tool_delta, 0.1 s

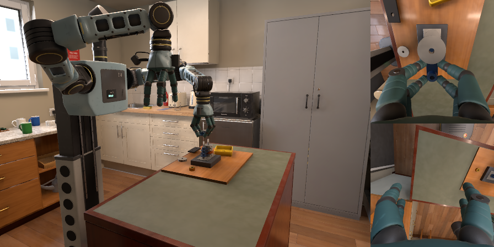R -67 53 701, 0 100 0, 27 0 96, 112, tips 19 -66 131, 19 66 131, -19 66 131, -19 -66 131. L 78 236 1063, 0 100 0, 87 0 -49, 16, tips 18 16 131, 19 -17 131, -19 -16 131, -19 17 131. Base. Camera 1253, 0 18 98, 100 1 0

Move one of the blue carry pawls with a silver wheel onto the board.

R500500500 L450495510500500500486t500486495i500523489m500520491r500479491 B500500500
